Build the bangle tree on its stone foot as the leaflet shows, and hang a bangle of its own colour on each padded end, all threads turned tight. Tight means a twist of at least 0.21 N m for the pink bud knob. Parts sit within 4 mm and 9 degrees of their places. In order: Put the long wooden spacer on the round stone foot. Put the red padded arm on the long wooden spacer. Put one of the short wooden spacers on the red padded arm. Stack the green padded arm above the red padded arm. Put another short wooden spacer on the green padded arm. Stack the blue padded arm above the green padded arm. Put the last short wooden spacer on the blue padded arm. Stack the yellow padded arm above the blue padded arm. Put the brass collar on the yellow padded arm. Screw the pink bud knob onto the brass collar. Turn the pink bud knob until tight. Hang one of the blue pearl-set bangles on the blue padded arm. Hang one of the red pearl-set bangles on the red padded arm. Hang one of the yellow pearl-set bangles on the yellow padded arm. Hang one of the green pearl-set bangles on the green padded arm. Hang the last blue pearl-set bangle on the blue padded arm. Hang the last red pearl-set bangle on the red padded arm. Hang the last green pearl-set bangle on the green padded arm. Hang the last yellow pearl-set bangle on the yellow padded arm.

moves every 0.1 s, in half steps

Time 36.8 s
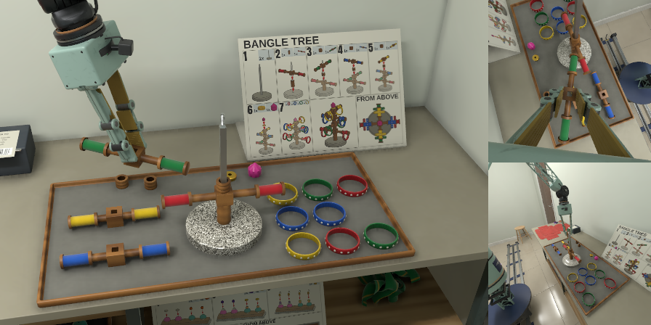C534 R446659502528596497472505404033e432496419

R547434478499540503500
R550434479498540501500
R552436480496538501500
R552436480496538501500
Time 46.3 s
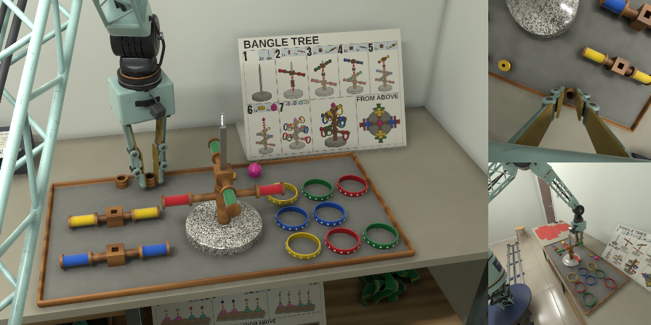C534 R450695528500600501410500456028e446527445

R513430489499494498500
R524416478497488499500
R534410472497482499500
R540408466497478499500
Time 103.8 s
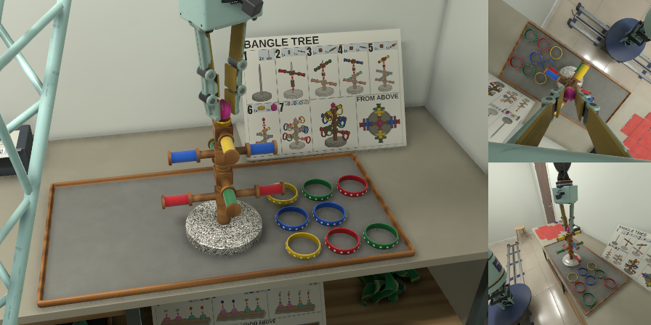C534 R493628490500600500415500447029e466479395

R498506501501584502500
R499506503503586501500
R499506503502580499500
R497506503500550500500
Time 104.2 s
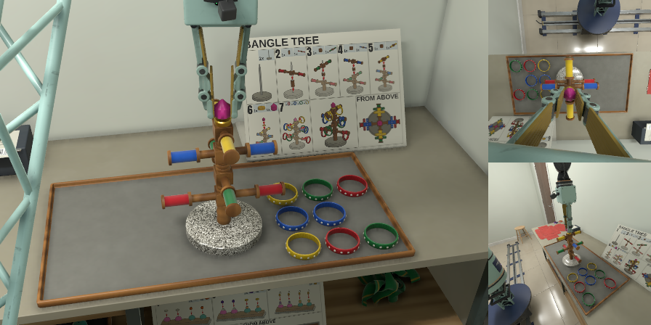C534 R493628490500600500400500497029e466479395

hold
R499506503502504499500
hold
hold
R500500500500500500500
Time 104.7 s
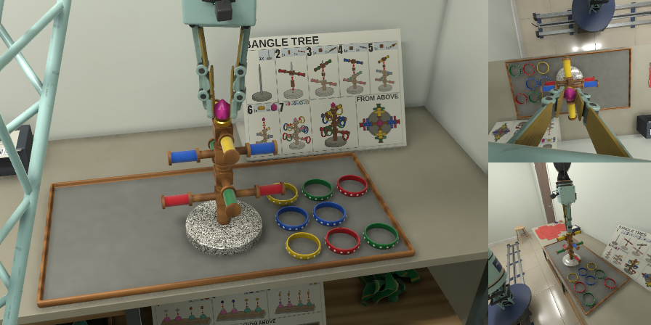C534 R493628490500600500400500505029e466479395

hold
hold
hold
R500500500500500500511
hold
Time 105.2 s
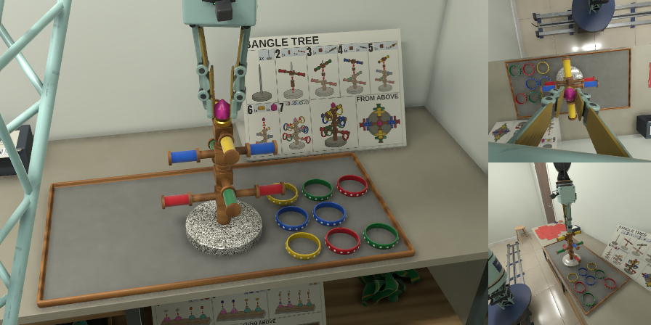C534 R493628490500600500400500505029e466479395

hold
hold
R501500502500498500500
R500502500500474500500
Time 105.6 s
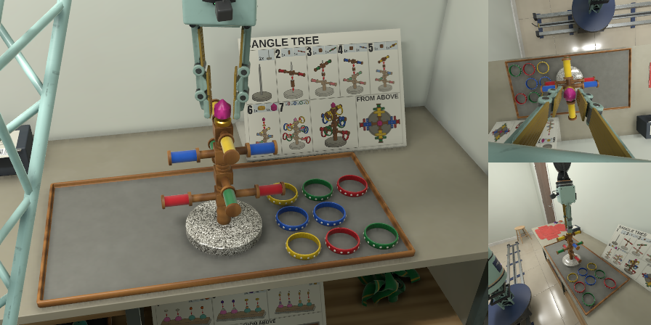C534 R493628490500600500400500505040e466479395

R500504500500442500500
R498504501500424500500
R498502501500420500500
R500500500500418500500
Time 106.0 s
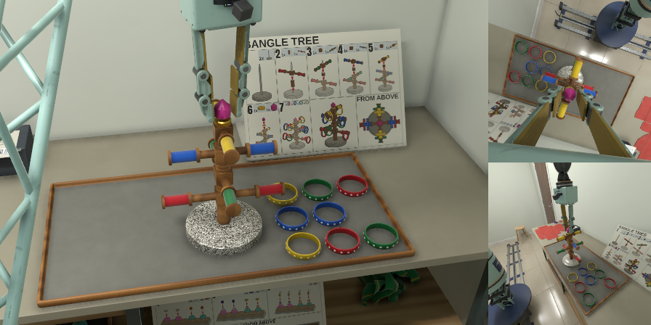C534 R493629490500600500410500456040e466479395

R502500499500418500500
R500500500500418500500
R500500500500418500500
R500500500500418500500
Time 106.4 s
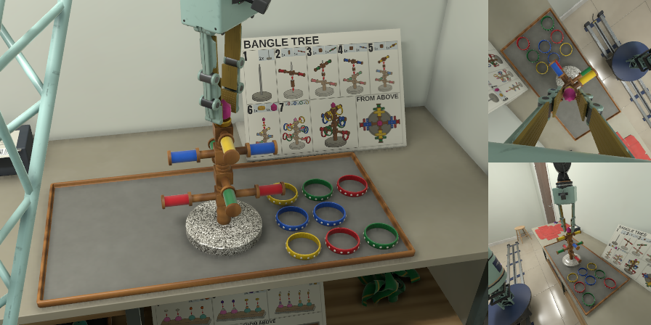C534 R493629490500600500452500412040e466479395

R500500500500418500500
R500500500500418500500
R500500500500418500500
R500500500500418500500
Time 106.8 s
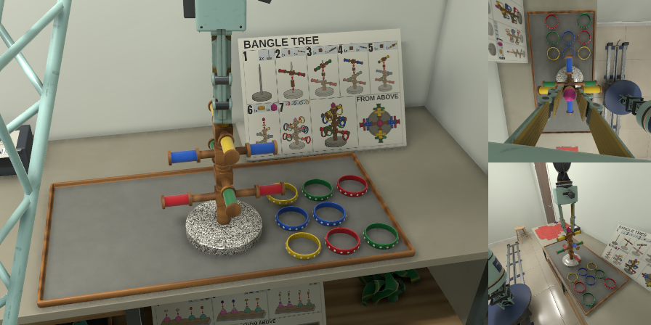C534 R493629490500600500511500401040e466479395

R500500500500418500500
R500500500500418500500
R500500500500418500500
R500500500500418500500
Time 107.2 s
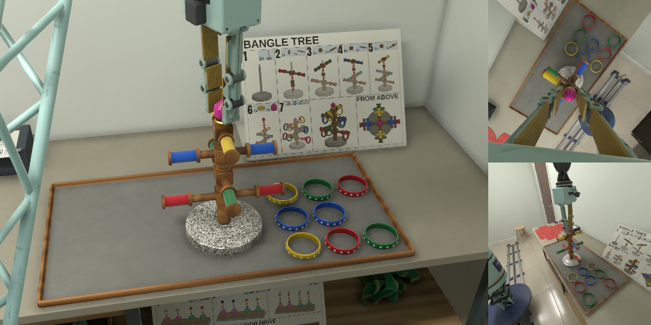C534 R493629490500600500566500425040e466479395

R500500500500418500500
R500500500500418500500
R500502500499418498500
R500500500499418498500
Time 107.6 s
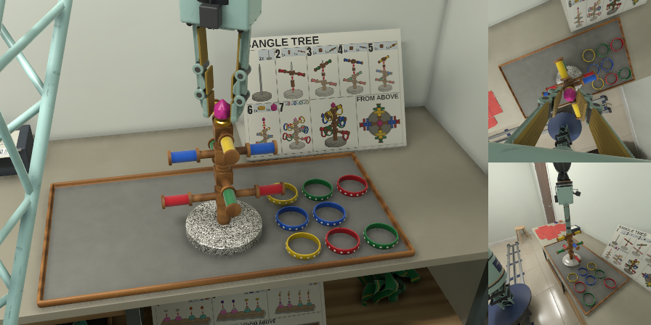C534 R493629490500600500595500470040e466479395

R500500500500418500500
R500500500500416500500
R500500500500418500500
R500500500500418500500
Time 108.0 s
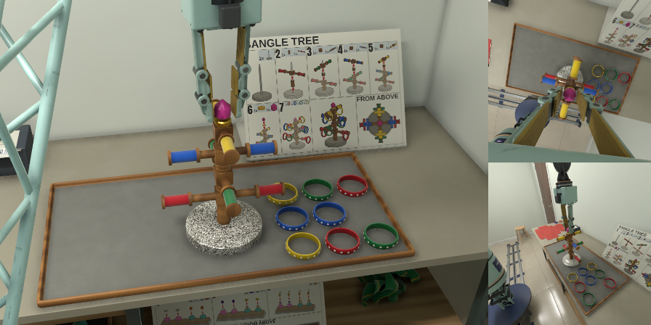C534 R493629490500600500593500538040e466479395

R502500499500418500500
R500500500500418500500
R498500501500418500500
R500500500500418500500
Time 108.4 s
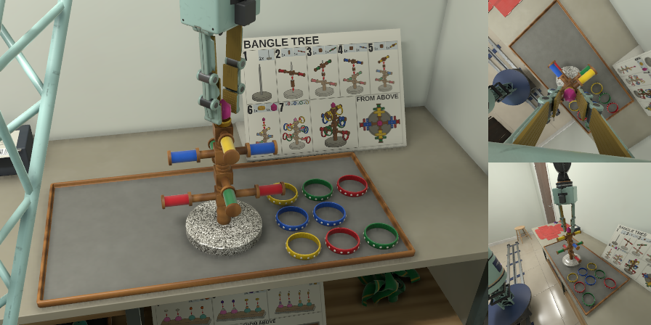C534 R493629490500600500560500580040e466479395

R500498500500418500500
R500500500500418500500
R500500500500418500500
R500500500500418500500
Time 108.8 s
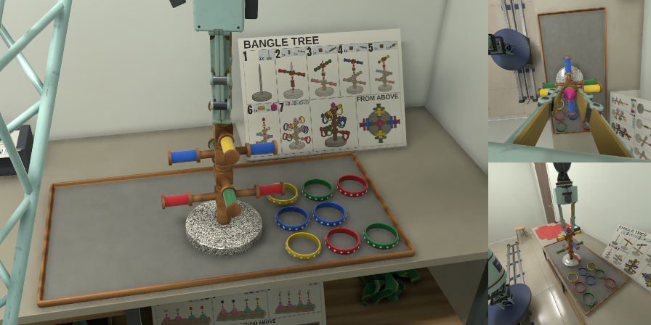C534 R493629490500600500503500600040e466479395

R500500500500418500500
R500500500500418500500
R500500500500432500500
R500500500500454500500
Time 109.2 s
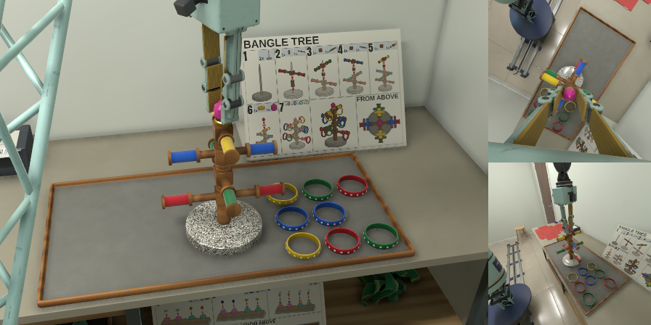C534 R493629490500600500442500581040e466479395

R500500500500476500500
R500500500500490500500
hold
R500500500500502500480
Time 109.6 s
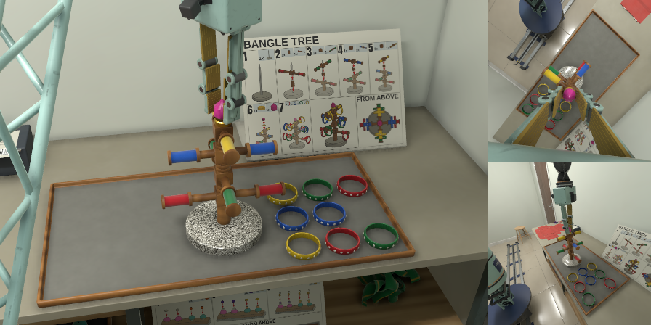C534 R493629490500600500433500574040e466479395

hold
hold
hold
hold
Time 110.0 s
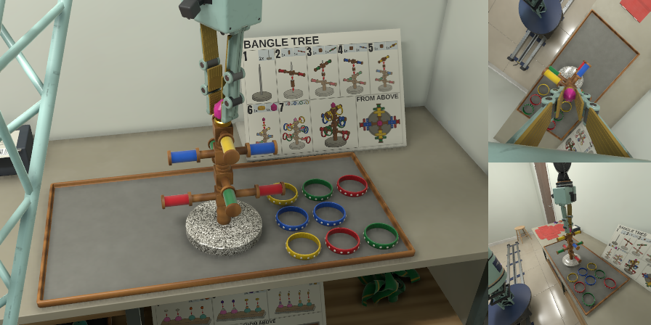C534 R493629490500600500433500574029e466479395

hold
hold
R500500500500520500500
R500500500500552500500
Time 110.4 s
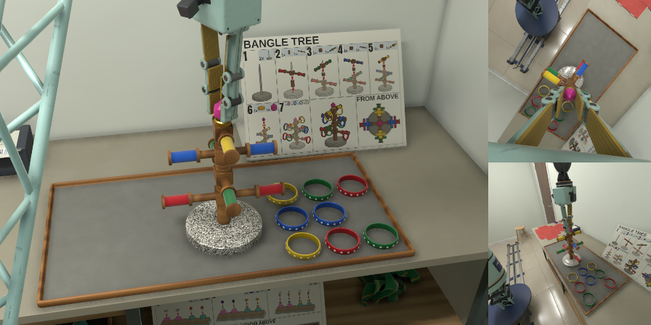C534 R493629490500600500442500581029e466479395

R500500500500574500500
R500500500500582500500
R500500500500582500500
R500500500500580500500
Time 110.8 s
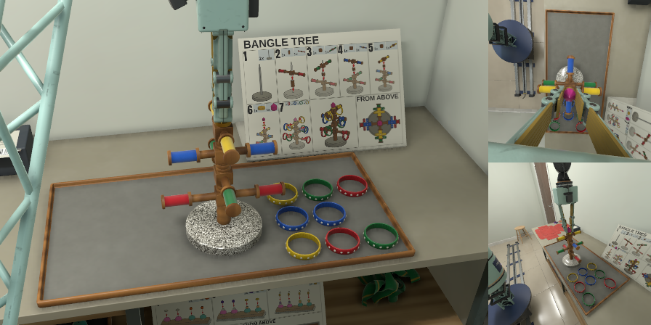C534 R493629490500600500498500600029e466479395

R500500500500580500500
R500500500500580500500
R500500500500582500500
R500500500500582500500
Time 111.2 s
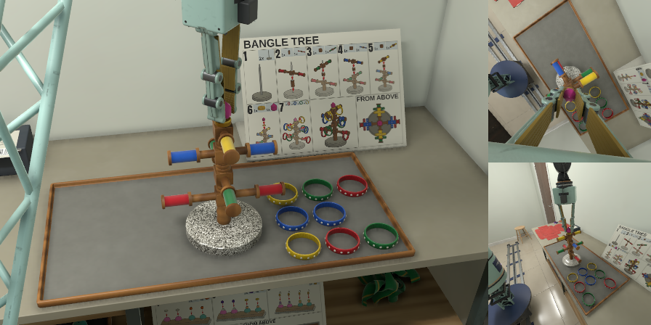C534 R493629490500600500555500583029e466479395

R500500500500580500500
R499500498500580500500
R499500498500582500500
R499500498500580500500
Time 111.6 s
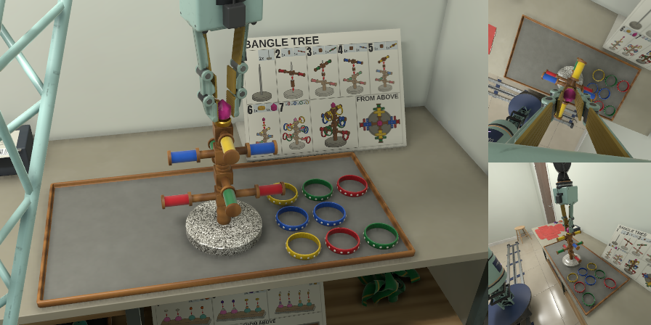C534 R493629490500600500593500538029e466479395

R499500498500580500500
R499500498500582500500
R499500498500582500500
R499500498500580500500
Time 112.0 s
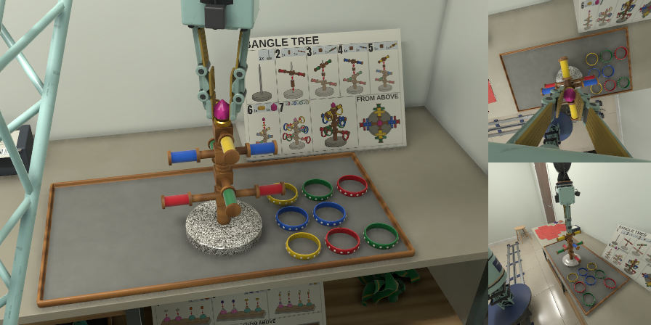C534 R493629490500600500599500486029e466479395

R499500498500580500500
R499500498500580500500
R499500498500580500500
R499500498500582500500
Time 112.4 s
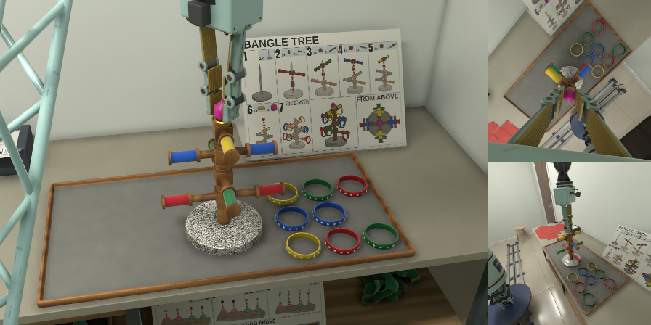C534 R493629490500600500574500432029e466479395

R499500498500582500500
R497500499500580500500
R497500499500580500500
R497500499500580500500
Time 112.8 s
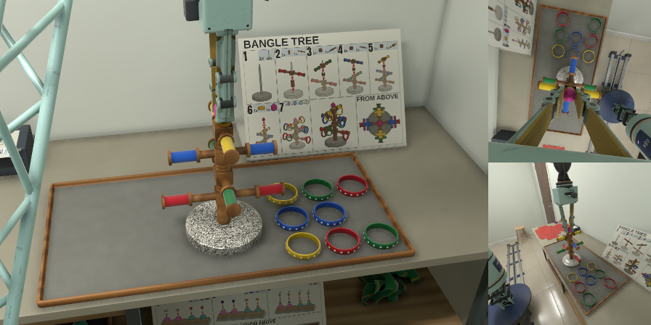C534 R493629490500600500515500401029e466479395

R499500498500582500500
R498500501500582500500
R498500501500580500500
R498500501500580500500
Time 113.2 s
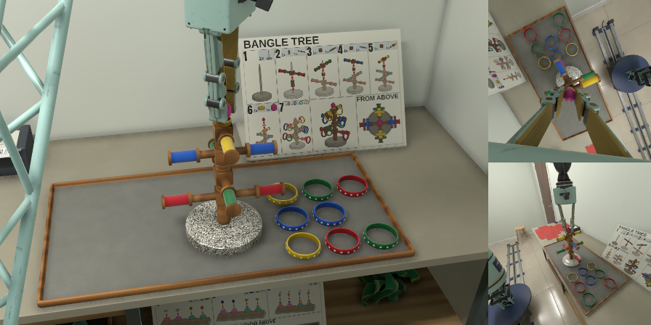C534 R493629490500600500463500407029e466479395

R498500501500580500500
R498500501500582500500
R498500501500582500500
R498500501500580500500
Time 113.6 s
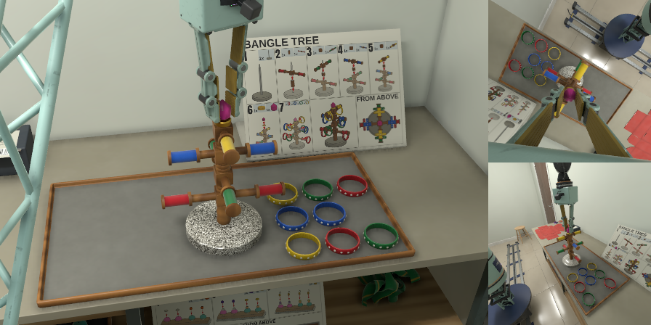C534 R493629490500600500413500451029e466479395

R498500501500580500500
R498502501500582500500
R498502501500572500500
R498500501500540500500
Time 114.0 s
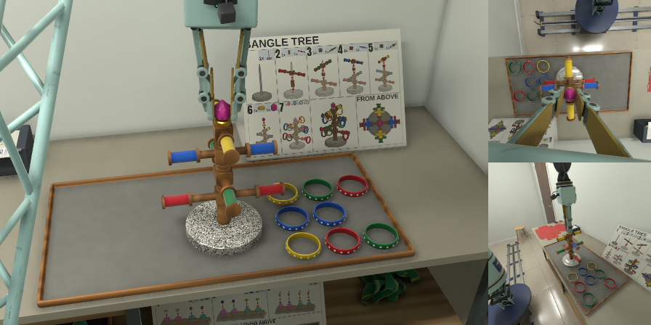C534 R493629490500600500400500503029e466479395

R500500500500512500500
hold
hold
R498500501500500500511
hold
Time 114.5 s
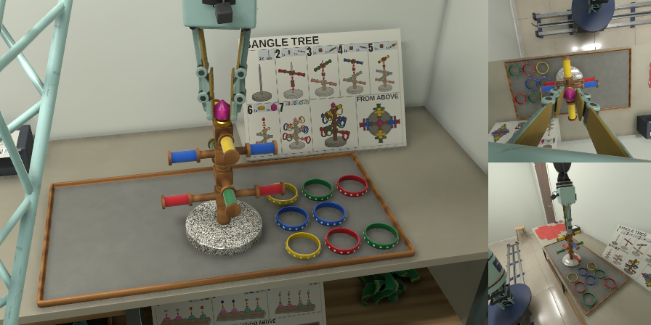C534 R493629490500600500400500505035e466479395

hold
hold
R502500499500490500500
R500500500500458500500
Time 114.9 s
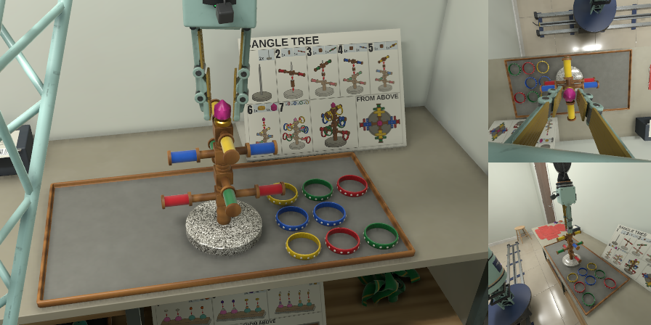C534 R493629490500600500400500499040e466479395

R500500500500430500500
R500500500500418500500
R500500500500418500500
R500500500500418500500
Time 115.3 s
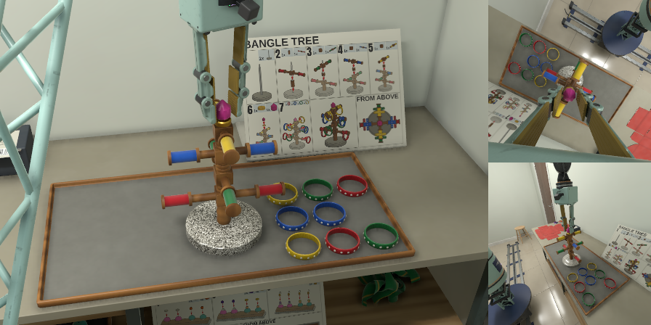C534 R493629490500600500418500443040e466479395

R500500500500418500500
R500500500500418500500
R500500500500418500500
R500500500500418500500
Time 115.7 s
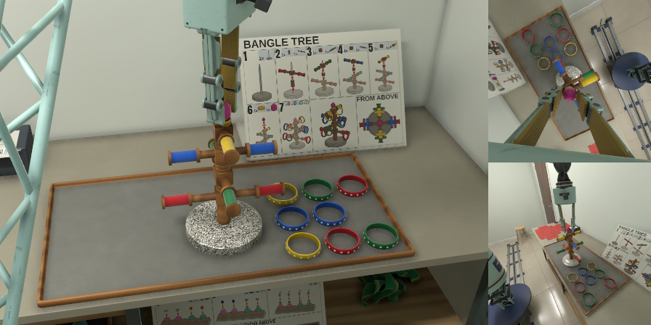C534 R493629490500600500466500406040e466479395

R500500500500418500500
R500500500500418500500
R500500500500418500500
R500500500500418500500
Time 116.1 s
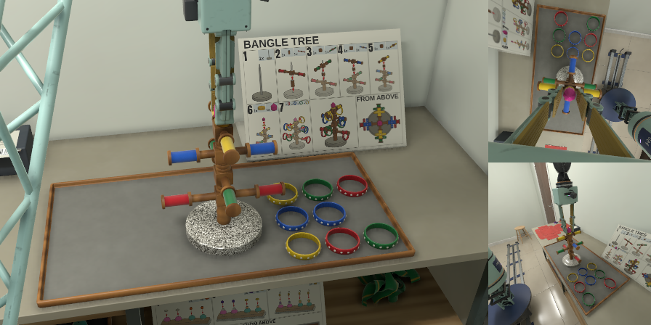C534 R493629490500600500527500404040e466479395

R500500500500418500500
R500500500500418500500
R500500500500418500500
R500500500500418500500
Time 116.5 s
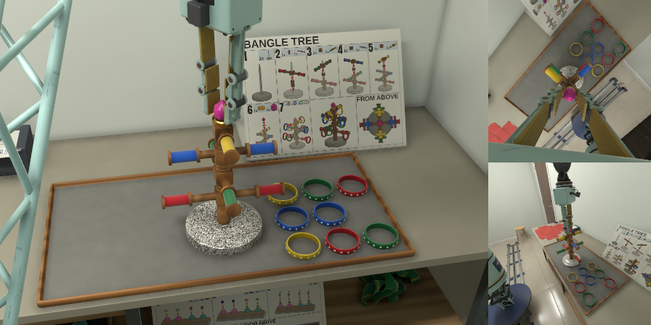C534 R493629490500600500577500437040e466479395

R500500500500418500500
R500500500500418500500
R500500500500418500500
R500500500500418500500
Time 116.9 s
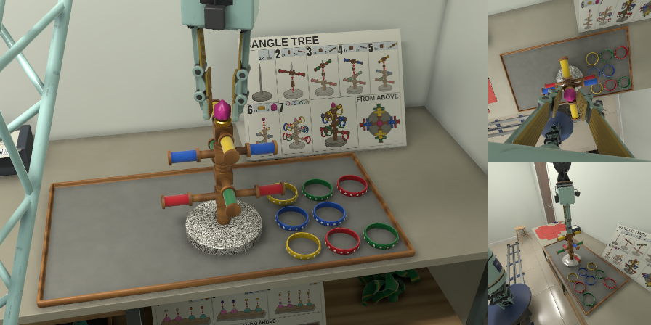C534 R493629490500600500600500493040e466479395

R500500500500418500500
R500500500500418500500
R500500500500418500500
R501500502500418500500
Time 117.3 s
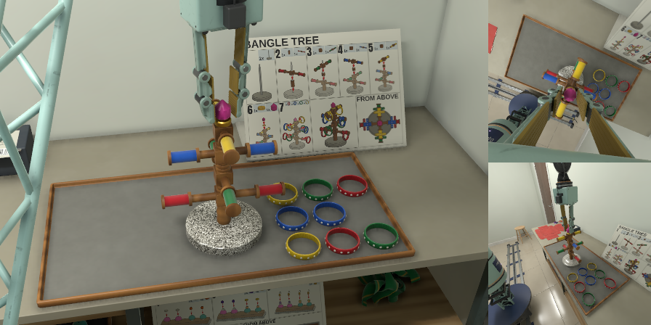C534 R493629490500600500586500552040e466479395

R501500502502418499500
R500500500502418499500
R499500498500418500500
R500500500499418498500
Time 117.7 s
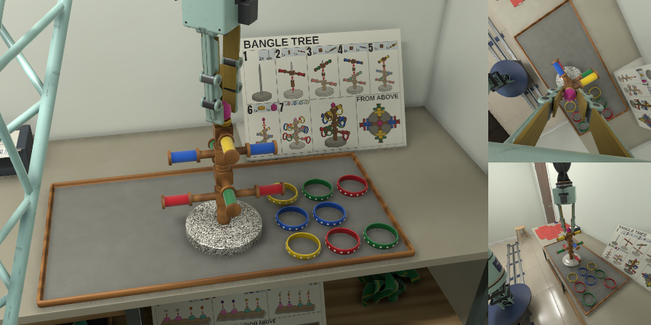C534 R493629490500600500540500592040e466479395

R500502500499418498500
R500500500500418500500
R502500499500418500500
R502500499500418500500
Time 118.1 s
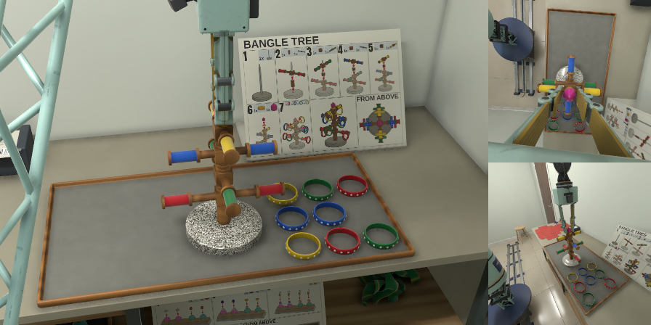C534 R493629490500600500480500598040e466479395

R500498500500418500500
R500500500500422500500
R500500500500442500500
R500500500500466500500
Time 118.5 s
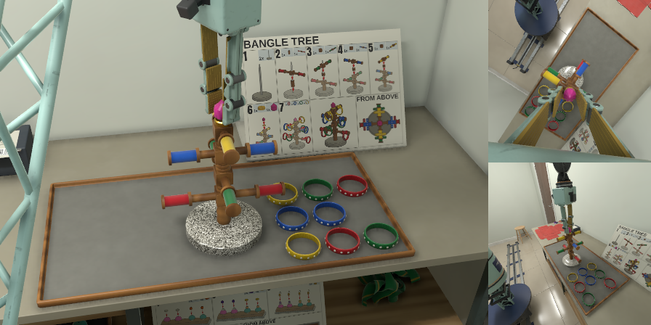C534 R493629490500600500436500577040e466479395

R500500500500484500500
hold
R500500500
R500500500500502500480
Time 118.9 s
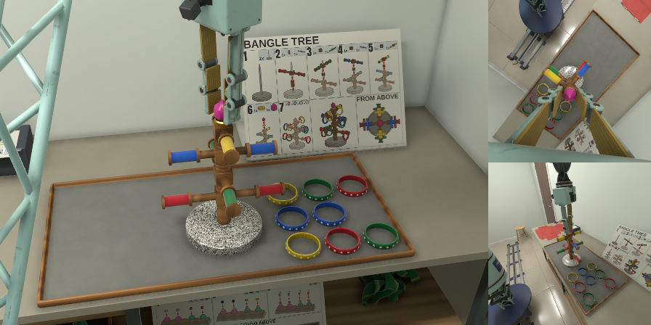C534 R493629490500600500432500574040e466479395

R500500500
hold
hold
hold
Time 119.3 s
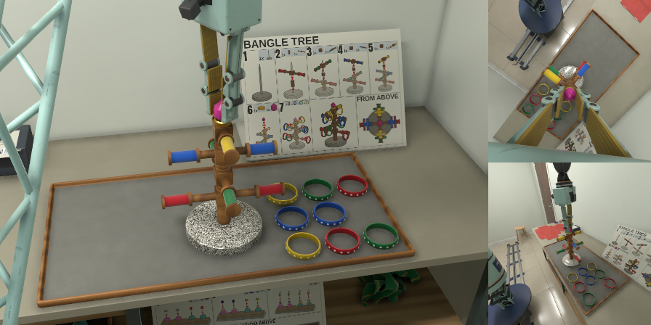C534 R493629490500600500433500574029e466479395

hold
R500500500500508500500
R500500500500536500500
R500500500500566500500
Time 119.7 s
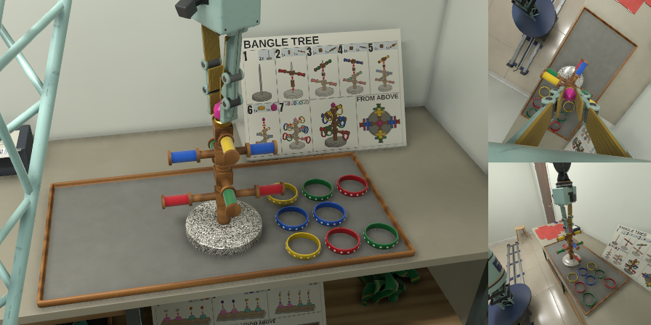C534 R493629490500600500447500585029e466479395

R500502500500580500500
R500502500500580500500
R500502500500580500500
R500502500500580500500
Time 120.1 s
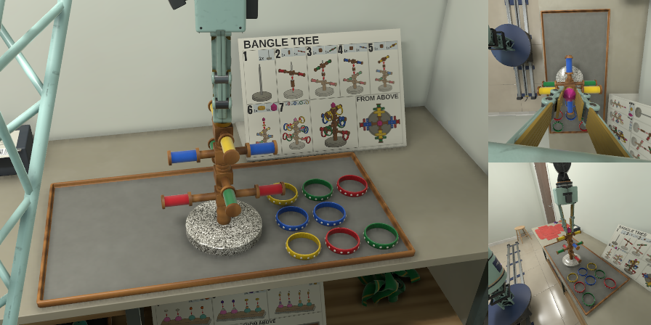C534 R493629490500600500505500600029e466479395

R500502500500582500500
R500502500500582500500
R500502500500580500500
R500502500500580500500
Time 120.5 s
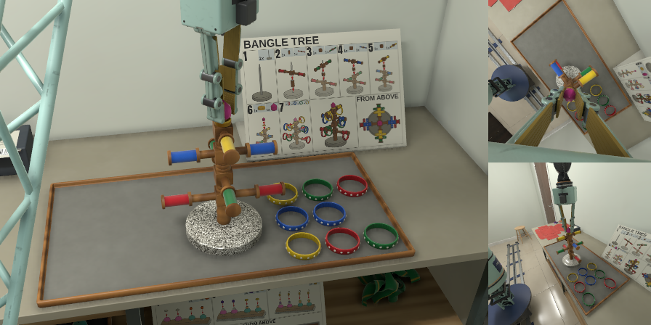C534 R493629490500600500561500580029e466479395

R500502500500582500500
R500502500500582500500
R500502500500580500500
R500502500500580500500
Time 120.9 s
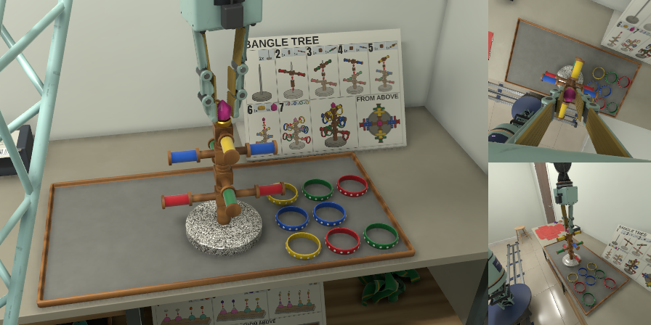C534 R493629490500600500595500531029e466479395

R499502498500580500500
R499502498500580500500
R499502498500582500500
R499502498502582499500
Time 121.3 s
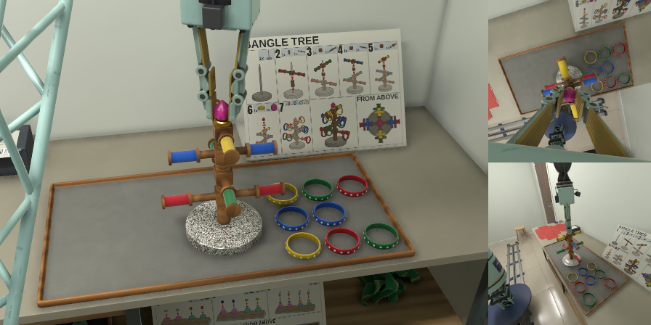C534 R493629490500600500596500471029e466479395

R499502498502580499500
R499502498500580500500
R500502500500582500500
R499502498500582500500
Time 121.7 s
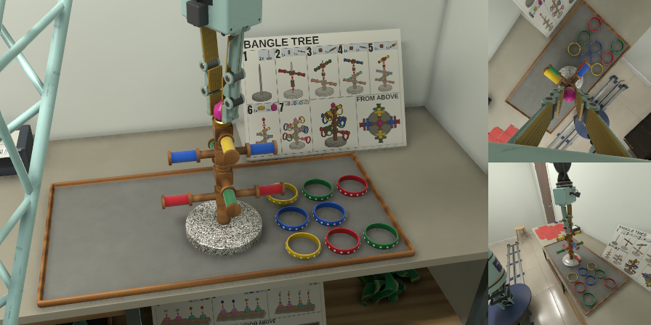C534 R493629490500600500562500422029e466479395

R500502500500580500500
R499502498500580500500
R500502500500582500500
R500502500500582500500
